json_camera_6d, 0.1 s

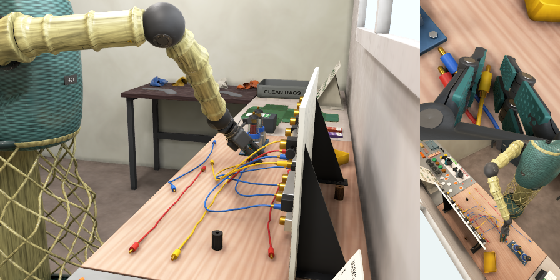R 183 61 1623, 66 61 44, 36 26 -90, 22. Camera 527, 0 -96 -27
{"arm": {"position": [0.183, 0.061, 1.623], "rotation": [0.661, -0.749, 0.044, 0.357, 0.262, -0.897], "gripper": 0.022}}

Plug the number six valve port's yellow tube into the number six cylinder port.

{"arm": {"position": [0.182, 0.061, 1.623], "rotation": [0.662, -0.748, 0.044, 0.357, 0.263, -0.896], "gripper": 0.022}}
